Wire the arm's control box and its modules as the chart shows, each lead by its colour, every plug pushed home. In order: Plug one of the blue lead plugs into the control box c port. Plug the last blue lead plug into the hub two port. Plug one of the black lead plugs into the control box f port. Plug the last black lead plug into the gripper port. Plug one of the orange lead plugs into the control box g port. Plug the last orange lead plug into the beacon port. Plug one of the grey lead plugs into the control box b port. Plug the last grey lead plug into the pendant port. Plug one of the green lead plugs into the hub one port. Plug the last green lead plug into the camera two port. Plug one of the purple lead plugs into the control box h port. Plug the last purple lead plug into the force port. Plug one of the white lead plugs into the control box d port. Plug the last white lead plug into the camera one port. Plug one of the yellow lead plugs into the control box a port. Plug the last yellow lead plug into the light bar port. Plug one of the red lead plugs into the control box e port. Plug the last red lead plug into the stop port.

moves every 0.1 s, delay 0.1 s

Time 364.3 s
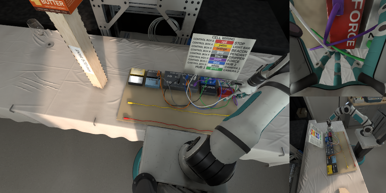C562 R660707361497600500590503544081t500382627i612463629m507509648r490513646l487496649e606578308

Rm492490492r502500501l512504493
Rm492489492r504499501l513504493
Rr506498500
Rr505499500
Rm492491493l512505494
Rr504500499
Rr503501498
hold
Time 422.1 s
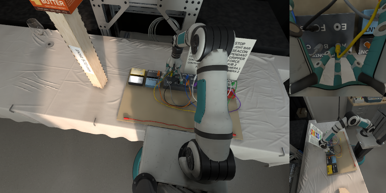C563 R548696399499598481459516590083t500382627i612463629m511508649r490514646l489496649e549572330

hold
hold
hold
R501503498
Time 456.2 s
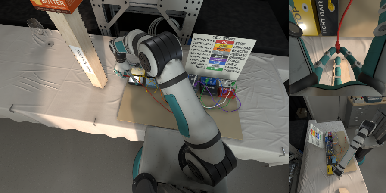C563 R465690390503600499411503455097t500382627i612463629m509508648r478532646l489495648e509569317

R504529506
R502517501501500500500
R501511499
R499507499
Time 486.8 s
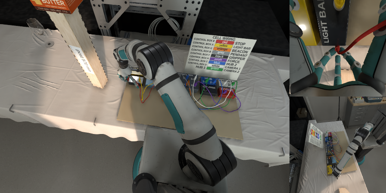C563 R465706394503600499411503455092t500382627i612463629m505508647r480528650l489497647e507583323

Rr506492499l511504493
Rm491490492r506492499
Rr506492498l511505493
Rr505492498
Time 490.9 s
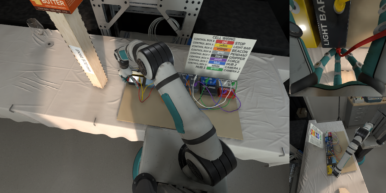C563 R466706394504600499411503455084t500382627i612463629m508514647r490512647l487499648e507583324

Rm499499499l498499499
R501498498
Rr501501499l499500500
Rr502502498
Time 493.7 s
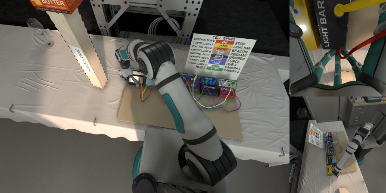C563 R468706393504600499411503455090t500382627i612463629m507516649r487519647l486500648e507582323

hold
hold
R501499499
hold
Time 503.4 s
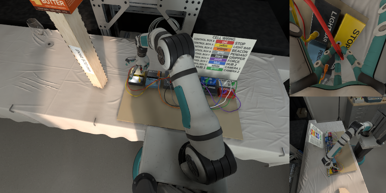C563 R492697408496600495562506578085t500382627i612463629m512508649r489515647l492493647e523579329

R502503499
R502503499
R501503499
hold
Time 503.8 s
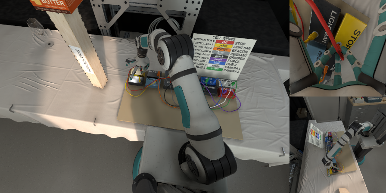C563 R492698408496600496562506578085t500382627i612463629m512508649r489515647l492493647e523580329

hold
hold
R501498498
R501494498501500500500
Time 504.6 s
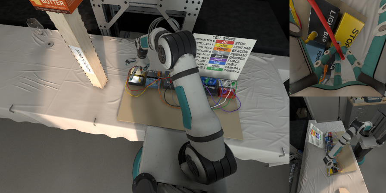C563 R492696407496600504562499578085t500382627i612463629m512508649r489515647l492493647e523574326

R500499498509500500500
R500503499
R500505499
R501504499
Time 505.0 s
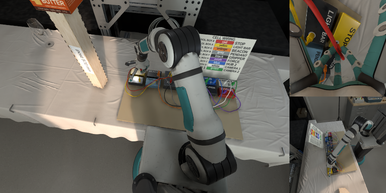C563 R492697408496598517562489577085t500382627i612463629m512508649r489515647l492493647e522569323

R501503499
R502503499
R502503499
R501503499
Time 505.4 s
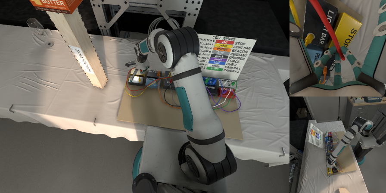C563 R492698407496598517562489577085t500382627i612463629m512508649r489515647l492493647e522570324

hold
hold
hold
R501502499
R501504499
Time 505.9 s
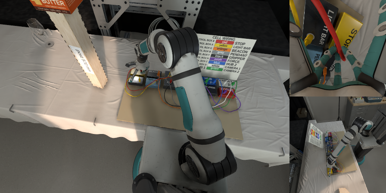C563 R492699408496598517562489577085t500382627i612463629m512508649r489515647l493493646e522571324

R501506499
R501507498
R501508498
R501508499
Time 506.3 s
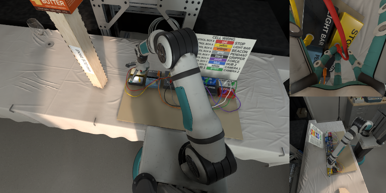C562 R492700408496598518562489577086t500382627i612463629m513509649r489515647l495493645e522572325

R501509499500500500500
R501509499
R500507499
hold
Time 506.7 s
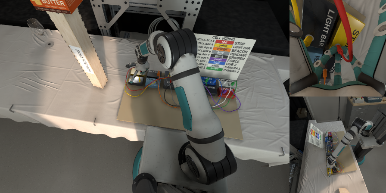C562 R492702408496598518562488577086t500382627i612463629m513509649r489515647l496492644e521572326

R500503499
R500500499l507508496
hold
R501501499
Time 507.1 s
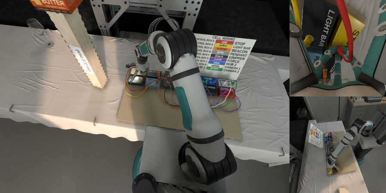C563 R492701408496598517562489577086t500382627i612463629m512510649r489515647l495493645e521572325

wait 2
Rm502502500r496505500l494498501
Rm503504501
Rm503505501r491512505l494498501
Rm502503500r491512504l494498500
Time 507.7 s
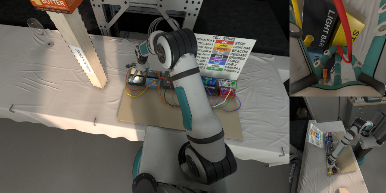C563 R492702407496598517562489577091t500382627i612463629m514512650r486519647l491491646e522572325

Rm500504499r491512504l493501500
Rm500505499r491513503l492502500
Rm499504499r491513502l492502501
Rm499502498r490513501
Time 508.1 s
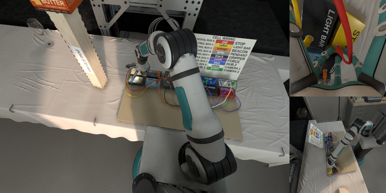C563 R492702407496598517562489577104t500382627i612463629m515516649r476533652l485492645e522572325

Rm499500498r490513500
Rr489512500
Rr489512500
Rr488511500
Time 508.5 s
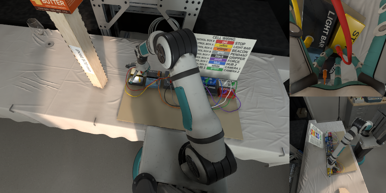C563 R492702408496598518562488577110t500382627i612463629m513518647r473540653l479493646e522572325

R502499499r487511500
R501493500495500499500r486510500
R500486501490500498500r487511499
R498483502489501498500r491513498
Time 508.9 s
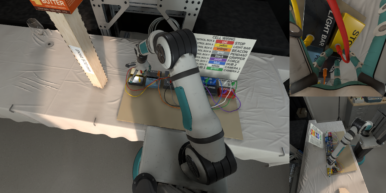C563 R492700408497599513562492578120t500382627i612463629m513518647r460549653l479493646e522573325

R498485501489501498500r495513497
R499491500493500499500r496511497
Rr496509496
Rr495508496
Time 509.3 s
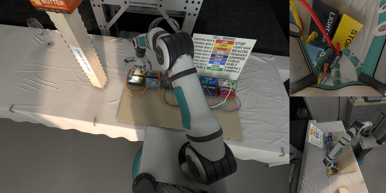C563 R491695408499600501562500578131t500382627i612463629m513518647r453564649l479493646e521576327

hold
Rr498503499
R499499499
R498499500
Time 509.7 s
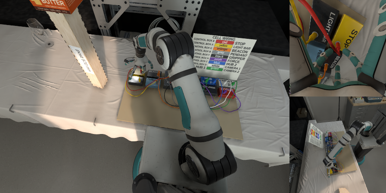C563 R491695408499600501562500578135t500382627i612463629m513518647r449569647l479493646e521576327

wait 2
R501499499500500500500
hold
Rm496495500l506503500
hold
Rm496495500l506502500
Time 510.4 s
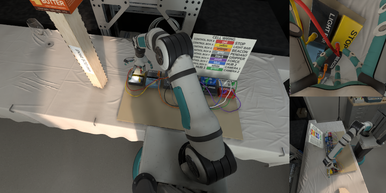C563 R490696408500600500562500578133t500382627i612463629m512516647r449569647l482494647e521577327

Rm496495500l506502500
Rm496495500l506502500
Rm496495499l506502499
Rm497496499l505501500
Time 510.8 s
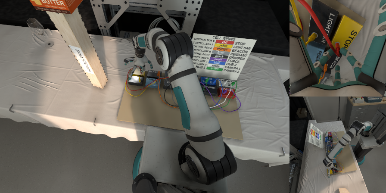C563 R490696408500600500562500578129t500382627i612463629m507510648r449569647l488496647e521577327

Rm497496499l504501500
Rm495494498l506502499
Rm494493497l508503497
Rm492492495l509504496
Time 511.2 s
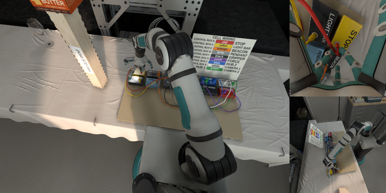C563 R490695408500600500562500578127t500382627i612463629m506508648r449569647l491496648e521577328

Rm492492493l510506493
Rm493494494l508506494
Rm493496495l506506495
R501500499
R502502498
R502504498
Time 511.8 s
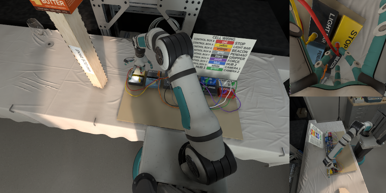C563 R490695408500600500562500578127t500382627i612463629m506508648r449569647l491497648e521577328

R502506498
R502510499
R503513500m498498499l501501499
R503510500m497497498l503502499
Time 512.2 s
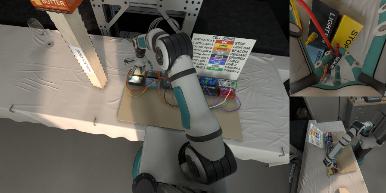C562 R491697409499600501562500578127t500382627i612463629m506508647r449569647l491496647e521578329

R503510498m495497498
R503510497m493497498l504506499
Rm491497497l504508499
R502505498m489498496l504510498
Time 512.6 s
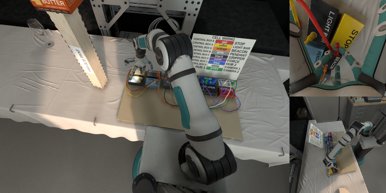C562 R491697409499600501562500578126t500382627i612463629m507506647r449569647l492495647e521578329

R501502498
R501502498
hold
R502502499
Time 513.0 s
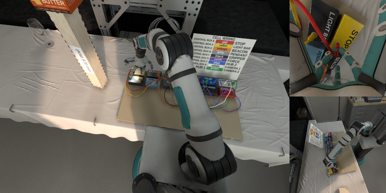C563 R491697408499600500562500578127t500382627i612463629m505508648r449569647l490497648e521578328

hold
Rm504505501l494498501
hold
Rm504505501l494498501
Rm504506500l493499500
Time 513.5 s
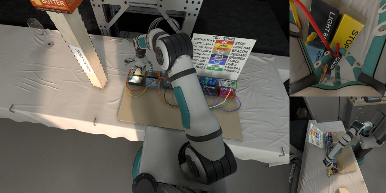C563 R491697408499600500562500578130t500382627i612463629m508512648r449569647l488495648e521578328

Rm504506500l493500500
Rm503504500l494499500
Rm502502499l496498500
Rm501501499l498498499
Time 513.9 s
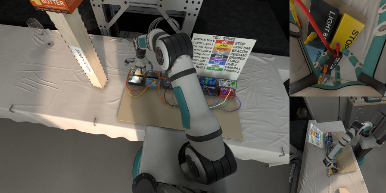C563 R491697408499600500562500578134t500382627i612463629m512517648r449569647l480495648e521578328

hold
hold
R502485499l499500499
R504470500
R506452500
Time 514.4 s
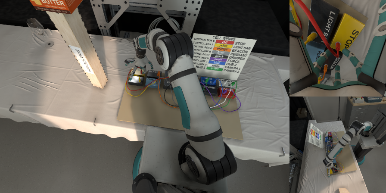C563 R492694408499600501562500578135t500382627i612463629m512518647r449569647l479493647e522574326

R509443499m501500499
R515440496500496500500
R525449490500492500500
R540469482500486499500
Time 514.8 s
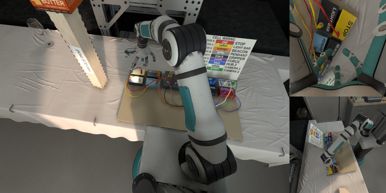C563 R497671407499600501559500581135t500382627i612463629m513518646r449569647l479493646e528561319

R553487476499482499500
R559498473499479500500
R560500473500479500500
R560501472500479499500
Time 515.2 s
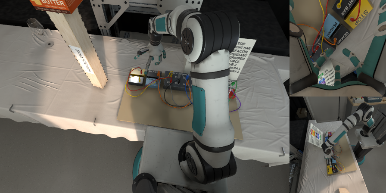C563 R515666399499600501539500592135t500382627i612463629m513518646r449569647l479493646e535552312

R560500473500479499500
R560500473500479499500
R560501473499479499500
R561501474499480499500
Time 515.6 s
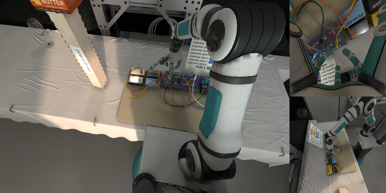C563 R544666386499600501505499600135t500382627i612463629m513518646r449569647l479493646e548543302

R561502476500482500500
R559504480500487500500
R554505484500492499500
R540505490
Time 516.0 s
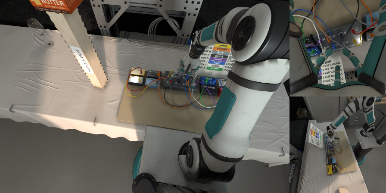C563 R566668378499600501483499599135t500382627i612463629m513518646r449569647l479493646e555541299

R525504494
R512501498
R504499499
hold
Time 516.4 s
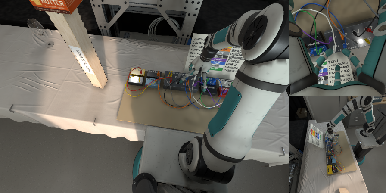C563 R578669375499600501480499598135t500382627i612463629m513518646r449569647l479493646e559541299

hold
hold
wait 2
R500500500
hold
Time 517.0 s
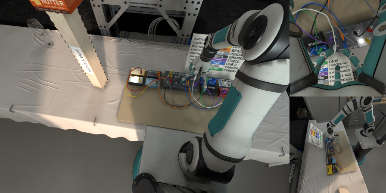C563 R578669375500600501480499598135t500382627i612463629m513518646r449569647l479493646e559541299

hold
hold
hold
hold
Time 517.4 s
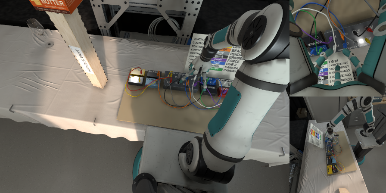C563 R578669375500600501480499598135t500382627i612463629m513518646r449569647l479493646e559542299

hold
hold
hold
hold
